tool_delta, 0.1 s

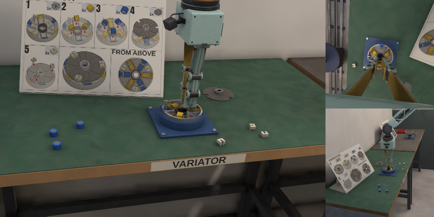R 103 456 925, 0 100 0, -26 0 97, 14. Camera 529, 4 47 88, 100 -7 0

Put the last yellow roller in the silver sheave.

R500500505500500500494
